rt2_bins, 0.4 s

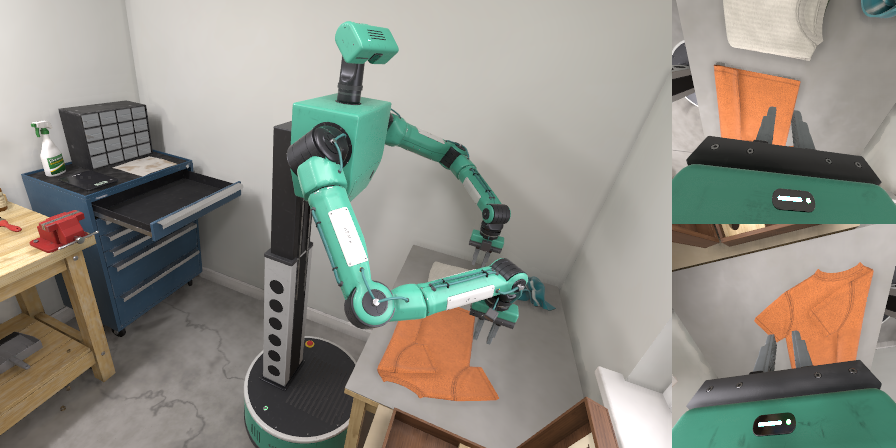R 610 -192 1042, 0 0 -100, -100 -1 0, 24. L 572 215 1038, 0 1 -100, 100 0 0, 24. Base. Camera 461 -1053 1740, -31 83 -47, 91 40 10

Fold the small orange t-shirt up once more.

0 128 128 96 128 128 128 200 128 128 96 128 128 128 200 128 128 128
